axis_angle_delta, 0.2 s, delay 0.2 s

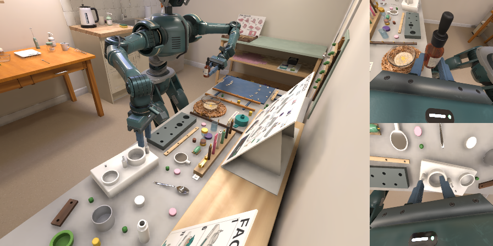R 432 -652 151, -1 0 -100, 27 -96 -1, 40. L 321 5 176, -22 -85 -47, -97 25 -2, 35. Base. Camera 830 -1007 605, -44 68 -59, 82 57 4

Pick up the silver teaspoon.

right position: 0.1 0.0 -0.1; rotation: 0.36 0.40 0.84 0.1
left position: 0.1 -0.1 0.0; gripper: 0.0
base: 6.1 -3.4 -0.2
